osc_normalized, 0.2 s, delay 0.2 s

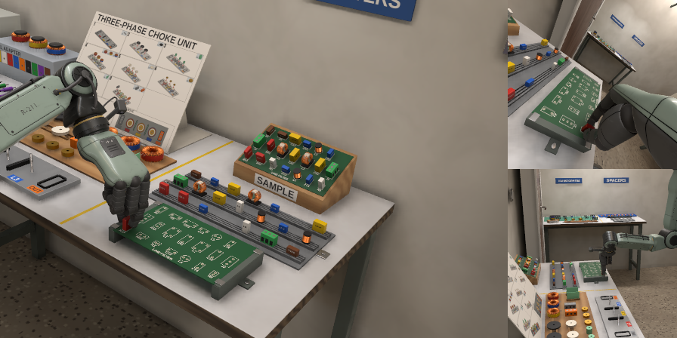R 447 122 56, 3 -7 -100, 41 -91 7, 0, tips 20 43 149, 22 70 150, 8 54 75, -13 51 67. Base. Camera 213 -753 628, 44 78 -45, 89 -43 12

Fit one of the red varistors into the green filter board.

[0.000, 0.000, 0.011, 0.000, 0.000, 0.000, 0.78, -0.001, -0.038, -0.003, -0.003, 0.034, -0.006, 0.000, -0.006, 0.036, 0.000, -0.016, 0.045, 0.000, 0.000, 0.000]
